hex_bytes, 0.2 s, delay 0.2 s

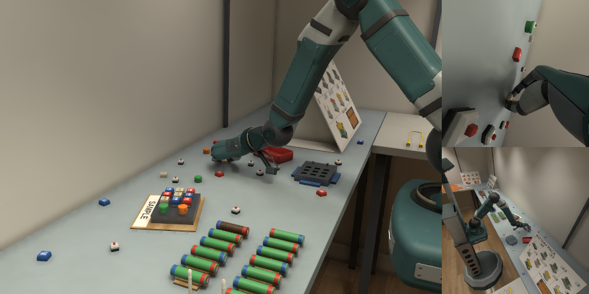R 12 412 1135, -8 56 82, -100 -1 -9, 5, tips 15 32 125, 16 60 126, 6 44 71. Base. Camera 426, 0 31 95, 100 -1 0

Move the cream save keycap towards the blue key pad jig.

7F38027FE88D962871FFF7FA80D7FE7F97F48018008017EE800800800
